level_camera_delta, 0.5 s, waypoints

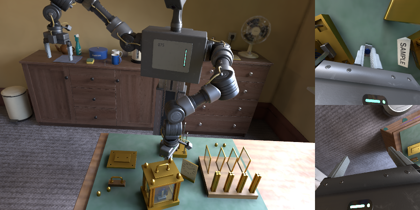R -481 358 1059, 0 100 0, 98 0 -19, 110. L 101 735 730, 0 100 0, -50 0 -87, 17. Base. Camera 765, 3 50 87, 100 -7 0

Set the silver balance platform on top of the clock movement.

R500500500 L507343523500479500483 B500500500
